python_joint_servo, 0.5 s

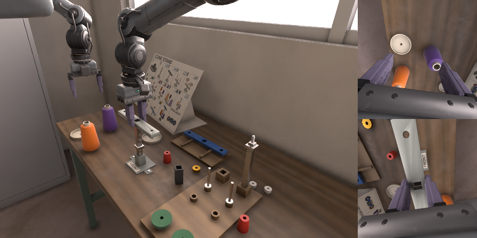R joints 78 3 -115 107 -68 -18 100, 286 13 182, 0 0 -100, -100 -4 0, 32. L joints 73 80 -116 128 -56 -27 33, 244 360 184, 0 0 -100, 99 -13 0, 94. Torso joints 553. Base. Camera -9 -592 528, 54 70 -46, 80 -61 1
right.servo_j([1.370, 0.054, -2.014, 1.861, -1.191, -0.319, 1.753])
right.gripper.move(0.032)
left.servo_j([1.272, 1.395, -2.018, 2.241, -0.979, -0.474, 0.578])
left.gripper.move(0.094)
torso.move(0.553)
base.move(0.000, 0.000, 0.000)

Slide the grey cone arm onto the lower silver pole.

right.servo_j([1.355, 0.052, -2.024, 1.843, -1.179, -0.330, 1.740])
right.gripper.move(0.022)
